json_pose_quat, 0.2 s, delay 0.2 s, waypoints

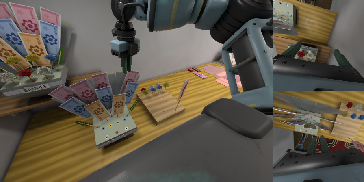R 443 -159 451, 2 5 -100, 42 -91 -3, 14. L 500 358 571, 0 1 -100, 1 100 1, 110. Base. Head -26 41. Camera 88 -37 649, 68 -33 -66, -43 -90 0
{"right": {"position": [0.443, -0.159, 0.451], "rotation": [0.020, -0.977, -0.213, -0.016], "gripper": 0.014}, "left": {"position": [0.500, 0.358, 0.571], "rotation": [0.001, -0.004, -1.000, -0.003], "gripper": 0.110}, "base": [0.000, 0.000, 0.000], "head": [-0.449, 0.720]}

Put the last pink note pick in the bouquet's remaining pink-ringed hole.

{"right": {"position": [0.435, -0.216, 0.439], "rotation": [0.020, -0.997, -0.070, -0.015]}, "left": {"position": [0.500, 0.359, 0.571], "rotation": [0.000, 0.000, -1.000, 0.000]}, "head": [-0.435, 0.718]}
